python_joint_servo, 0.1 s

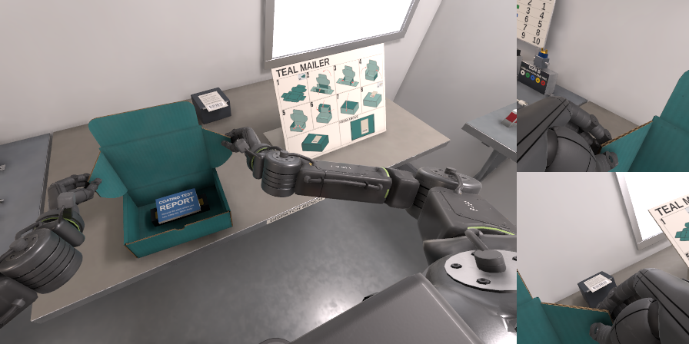R joints 40 52 -60 125 -6 -60 140, 559 -136 183, 63 64 -45, 74 -66 11, 0, tips 14 39 102, 18 48 105, 3 49 105, -10 49 102, -24 46 92. L joints 43 55 -63 126 -8 -64 145, 554 154 184, 67 -60 -45, -70 -71 -11, 0, tips 15 -37 102, 19 -48 105, 3 -46 104, -10 -44 101, -23 -46 92. Torso joints 764. Base. Camera 125 -32 581, 60 -27 -76, -41 -91 0
right.servo_j([0.704, 0.907, -1.041, 2.175, -0.111, -1.052, 2.449])
right.gripper.move(0.000)
right.move_thumb(0.014, 0.039, 0.102)
right.move_index(0.018, 0.048, 0.105)
right.move_middle(0.003, 0.049, 0.105)
right.move_ring(-0.010, 0.049, 0.102)
right.move_little(-0.024, 0.046, 0.092)
left.servo_j([0.742, 0.959, -1.102, 2.207, -0.139, -1.113, 2.538])
left.gripper.move(0.000)
left.move_thumb(0.015, -0.037, 0.102)
left.move_index(0.019, -0.048, 0.105)
left.move_middle(0.003, -0.046, 0.104)
left.move_ring(-0.010, -0.044, 0.101)
left.move_little(-0.023, -0.046, 0.092)
torso.move(0.764)
base.move(0.000, 0.000, 0.000)

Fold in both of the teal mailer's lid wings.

right.servo_j([0.659, 0.818, -1.052, 2.198, -0.251, -1.195, 2.487])
right.move_thumb(0.014, 0.049, 0.097)
right.move_index(0.017, 0.037, 0.100)
right.move_middle(0.004, 0.044, 0.102)
right.move_ring(-0.010, 0.048, 0.102)
left.servo_j([0.702, 0.869, -1.114, 2.229, -0.261, -1.269, 2.562])
left.move_thumb(0.014, -0.050, 0.096)
left.move_index(0.017, -0.036, 0.100)
left.move_middle(0.003, -0.045, 0.103)
left.move_ring(-0.011, -0.045, 0.102)
left.move_little(-0.024, -0.046, 0.092)
